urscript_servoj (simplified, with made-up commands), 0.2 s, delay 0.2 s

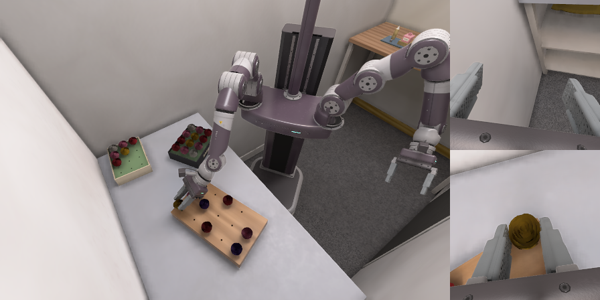R joints -3 31 43 66 -94 30 -56, 639 -265 109, 61 -47 -65, -61 -79 0, 35. L joints 77 30 -4 130 77 50 3, 304 484 175, 75 -8 -66, -40 -85 -35, 94. Torso joints 671. Base. Camera 929 93 904, -57 -29 -77, -39 92 -5
right: servoj([-0.0602, 0.5404, 0.7557, 1.1541, -1.6389, 0.5253, -0.9787])
right: rq_move(160)
left: servoj([1.3361, 0.5301, -0.0658, 2.2726, 1.3513, 0.8767, 0.0475])
left: rq_move(0)
set_torso([0.671])
set_base([0.000, 0.000, 0.0000])

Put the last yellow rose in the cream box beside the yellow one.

right: servoj([0.0533, 0.4152, 0.6857, 1.2835, -1.5424, 0.5084, -1.1140])
right: rq_move(168)
left: servoj([1.3345, 0.5302, -0.0659, 2.2723, 1.3521, 0.8756, 0.0484])
